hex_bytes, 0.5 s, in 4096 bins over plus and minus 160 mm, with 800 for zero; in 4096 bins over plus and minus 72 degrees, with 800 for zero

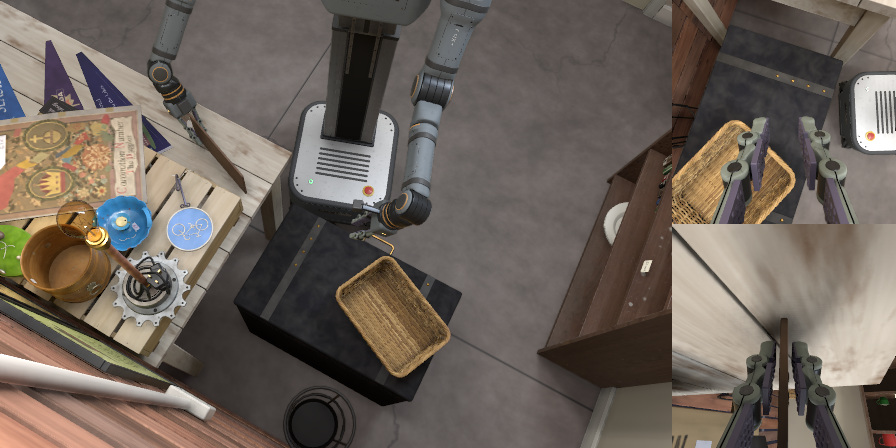R -308 1569 817, 40 79 -47, 76 0 65, 14. L 145 1409 482, -46 88 7, 15 0 99, 26. Camera 2359, 6 94 33, 100 -6 0

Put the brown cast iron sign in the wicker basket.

6EC7F0744800800800DF68047FB807800800800C14
